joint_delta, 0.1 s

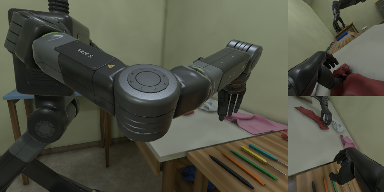R joints 69 40 -54 81 84 -72 -26, 570 -180 942, 0 0 -100, 53 85 0, 37, tips 15 21 124, 21 73 125, 4 73 125, -12 73 122, -28 75 109. L joints 53 38 -49 57 126 -61 -85, 586 203 837, 17 -48 -86, -30 81 -51, 44, tips 15 -17 125, 22 -76 126, 4 -75 126, -14 -77 123, -28 -77 110. Torso joints 281. Base. Camera 236 -663 1139, 13 96 -26, 99 -12 4

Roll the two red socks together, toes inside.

R500500500500500500500501t500500500i500500500m500499500r500499500l500500500 L536515453534436515576510t500505500i498495500m500494499r501496499l501494499 B500500500
